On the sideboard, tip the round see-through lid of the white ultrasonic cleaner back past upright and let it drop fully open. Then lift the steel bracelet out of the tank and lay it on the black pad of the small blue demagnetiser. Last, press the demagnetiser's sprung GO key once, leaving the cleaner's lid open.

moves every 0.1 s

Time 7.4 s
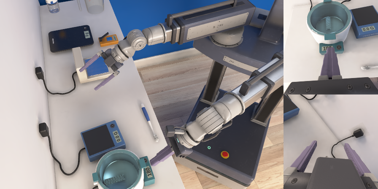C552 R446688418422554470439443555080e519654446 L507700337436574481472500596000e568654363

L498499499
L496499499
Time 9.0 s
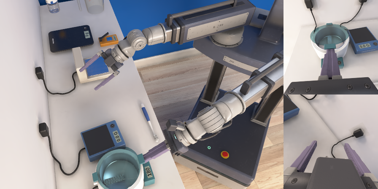C552 R446688418422554470439443555080e519654446 L498688335420554476472500596000e568654364

L481462493494500519500
L475461492494500519500
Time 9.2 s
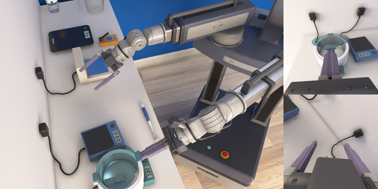C552 R446688418422554470439443555080e519654446 L494681333414543475472500596000e569654364

L467463489495500517500
L461468488495500515500
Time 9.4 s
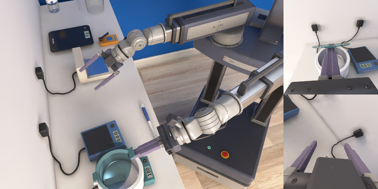C552 R446688418422554470439443555080e519654446 L487675331409533473472500596000e566654363

L457475487496500511500
L455481487497500509500
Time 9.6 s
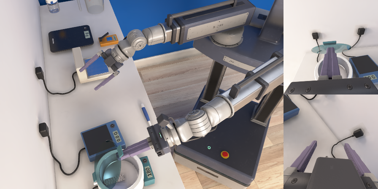C552 R446688418422554470439443555080e519654446 L479670329407526473472501596000e559654361

L456488487
L459494487
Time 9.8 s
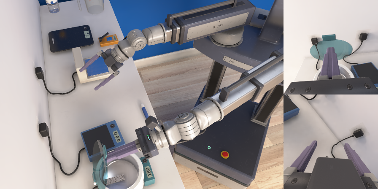C552 R446688418422554470439443555080e519654446 L470669326407523472472500596000e551654358

L464498489
L469501491501500500500
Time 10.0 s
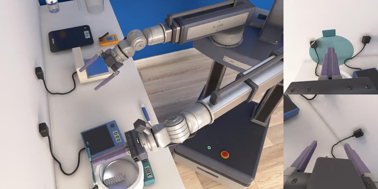C552 R446688418422554470439443555080e519654446 L463669324407523472472500596000e544654355

L476502493501500499500
L481502494
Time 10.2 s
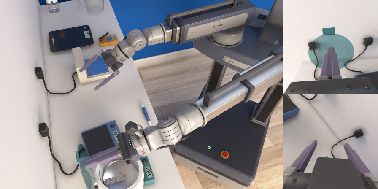C552 R446688418422554470439443555080e519654446 L458669323407524473472500596000e539654354

L488502495500500499500
L493501497500500499500
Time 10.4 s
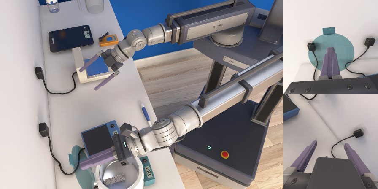C552 R446688418422554470439443555080e519654446 L456670322407525473472500596000e536654353

L497500498
hold
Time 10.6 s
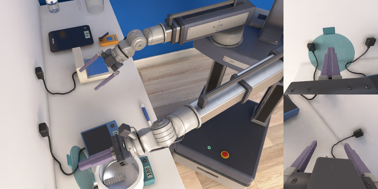C552 R446688418422554470439443555080e519654446 L455670322407525473472500596000e535654352

hold
L506502501501500499536
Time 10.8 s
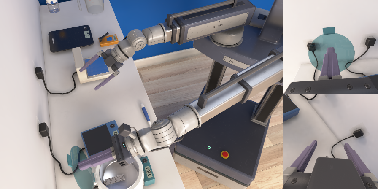C552 R446688418422554470439443555080e519654446 L455670322407525473472500596000e535654352

L514506503501500497500
L528512506502501494500
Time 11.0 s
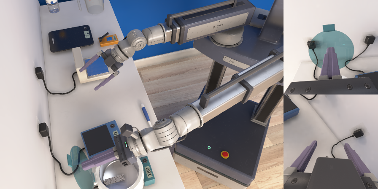C552 R446688418422554470439443555080e519654446 L458672323408528473472500596000e536654353

L539517509502501491500
L546524511503501488500
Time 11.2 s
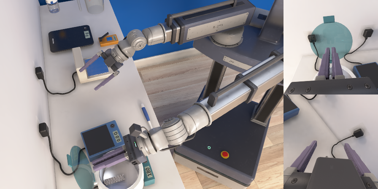C552 R446688418422554470439443555080e519654446 L466675324410534474473500596009e542654354

L546528512504501486500
L539533510505501484500
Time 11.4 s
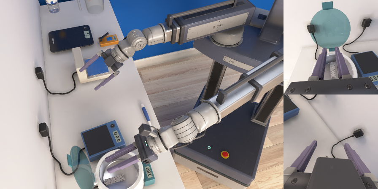C552 R446688418422554470439443555080e519654446 L475681327413543476473500596027e549654356

L528535506506501482500
L515537503506500481500
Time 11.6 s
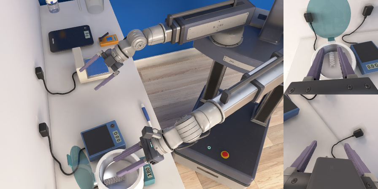C552 R446688418422554470439443555080e519654446 L479686328417551478474500597036e552654356

L507536501506500480500
L502533500505500481500
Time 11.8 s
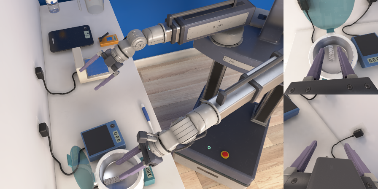C552 R446688418422554470439443555080e519654446 L481693328425562480474500597036e549654355

L501529499505500482500
L501525500505500483500
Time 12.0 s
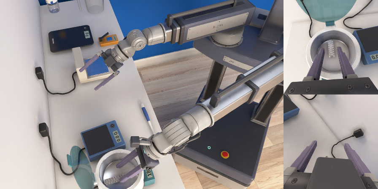C552 R446688418422554470439443555080e519654446 L481700328435574482474500596036e544654353

L501522500504500484500
L501516500503500488500
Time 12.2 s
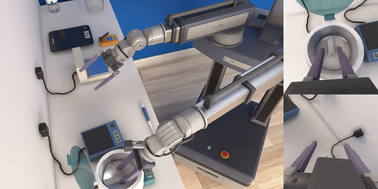C552 R446688418422554470439443555080e519654446 L481704328443580484474500596036e539654351

L501510500502500492500
L501505500502500496500
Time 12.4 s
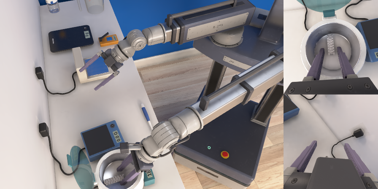C552 R446688418422554470439443555080e519654446 L481706328446583485474500596036e536654351

L501502500501500498500
hold
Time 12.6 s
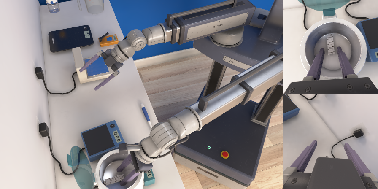C552 R446688418422554470439443555080e519654446 L481707328447584486474500596036e535654350

hold
hold
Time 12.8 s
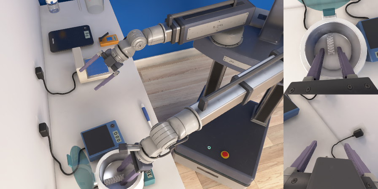C552 R446688418422554470439443555080e519654446 L481707328448584486474500596036e535654350

L499499500500500500500
L498501500500499499500
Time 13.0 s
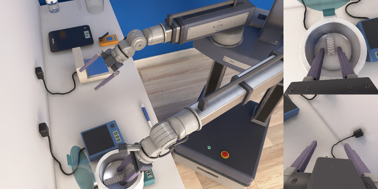C552 R446688418422554470439443555080e519654446 L480707328448584486474500596036e535654350

L496502500500499498500
L497503500501499497500
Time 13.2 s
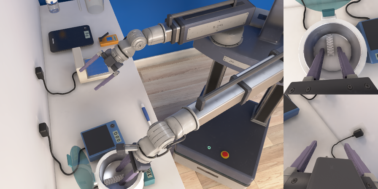C552 R446688418422554470439443555080e519654446 L480707328449585486473500596036e533654350

L499503500501499497500
L500504500501499496500
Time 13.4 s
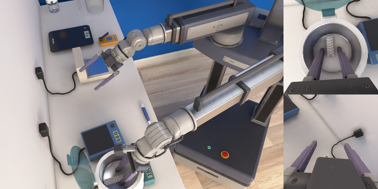C552 R446688418422554470439443555080e519654446 L479708328452586486472500596036e531654350

L501504500501500496500
L501499500500500500500
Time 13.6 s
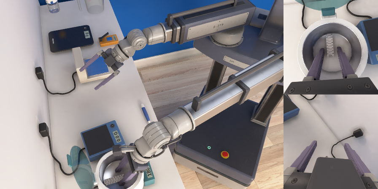C552 R446688418422554469439443555080e519654446 L479708328453587486472500596036e530654350

hold
hold
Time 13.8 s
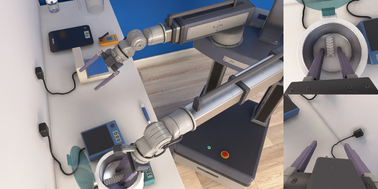C552 R446688418422554470439443555080e519654446 L479708328452587486472500596036e531654350

hold
hold
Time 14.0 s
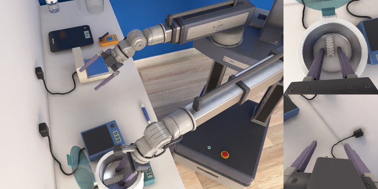C552 R446688418422554470439443555080e519654446 L479708328452587486472500596036e531654350

hold
L501499500500500500464
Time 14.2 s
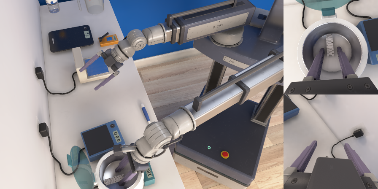C552 R446688418422554470439443555080e519654446 L479708328452587486472500596036e531654350

hold
hold
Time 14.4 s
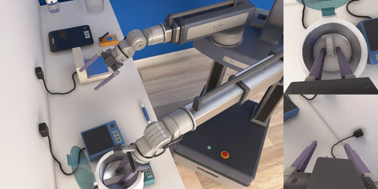C552 R446688418422554470439443555080e519654446 L479708328452587486472500596031e531654350

hold
hold
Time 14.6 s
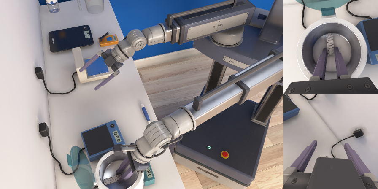C552 R446688418422554470439443555080e519654446 L479708328452587486472500596019e531654350

hold
hold
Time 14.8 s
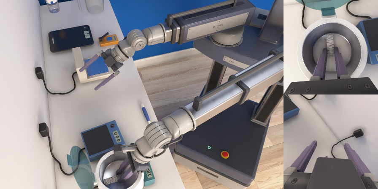C552 R446688418422554470439443555080e519654446 L479708328452587486472500596019e531654350

hold
L500496499499500502500
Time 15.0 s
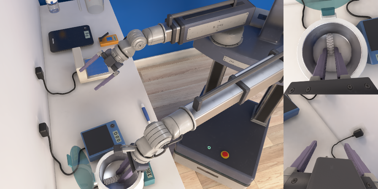C552 R446688418422554470439443555080e519654446 L479708328452587486472500596019e531654350

L499493499498500505500
L497485498497500511500
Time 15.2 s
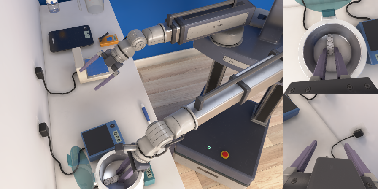C552 R446688418422554470439443555080e519654446 L479707328449584485472500596019e532654351

L495479498496500515500
L495473498495500518500
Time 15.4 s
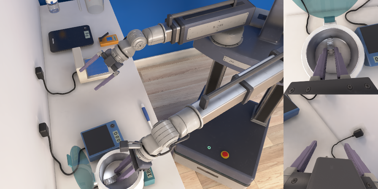C552 R446688418422554470439443555080e519654446 L478703328440578482472500596019e536654352

L497469499494500519500
L500466500494500520500
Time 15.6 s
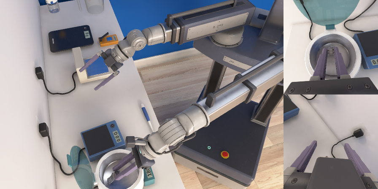C552 R446688418422554470439443555080e519654446 L477697327430569480472500596019e541654353

L500463501494500520500
L498462505494500520500
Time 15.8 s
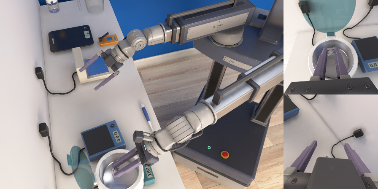C552 R446688418422554470439443555080e519654446 L477690328422558477472500596019e546654355

L493463511494501519500
L482472525496502514500
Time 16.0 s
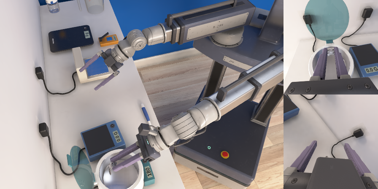C552 R446688418422554470439443555080e519654446 L476684330416548476473500596019e550654358

L472484538498503507500
L466495546500503502500
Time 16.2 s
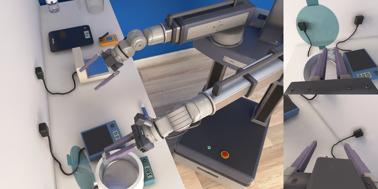C552 R446688418422554470439443555080e519654446 L470682338413544477474500597019e547654363

L466502548500504498500
L466510547501505494500
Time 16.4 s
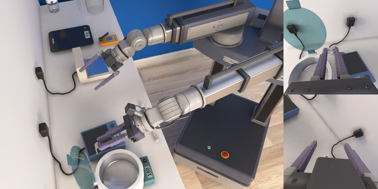C552 R446688418422554470439443555080e519654446 L465682345413545478476500597019e541654370

L468517545502506491500
L473522538503506488500
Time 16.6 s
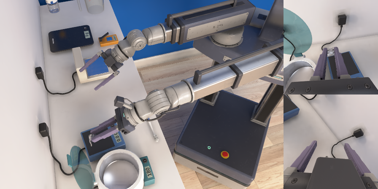C552 R446688418422554470439443555080e519654446 L457686356416552483481500598019e534654375

L479524529503505487500
L488520518503504489500
